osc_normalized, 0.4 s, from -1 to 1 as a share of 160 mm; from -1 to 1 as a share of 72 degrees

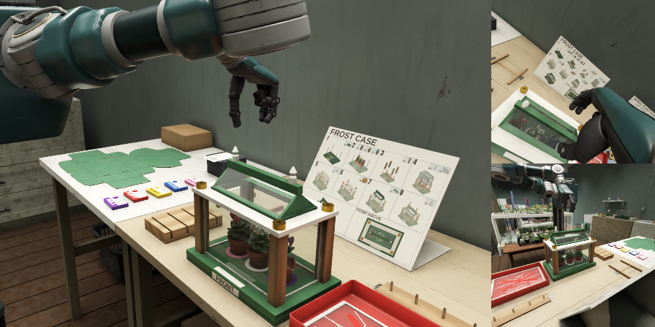R 435 -177 381, 1 0 -100, 100 0 1, 59, tips 15 10 124, 24 84 126, 6 84 125, -10 40 66, -21 39 59. Base. Camera -139 -849 565, 61 73 -30, 77 -64 1

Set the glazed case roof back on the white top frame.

[0.006, 0.003, -0.001, 0.000, 0.000, 0.000, -0.25, 0.000, 0.000, 0.000, 0.000, 0.000, 0.000, 0.000, 0.000, 0.000, 0.000, 0.000, 0.000, 0.000, 0.000, 0.000, 0.000, 0.000, 0.000]
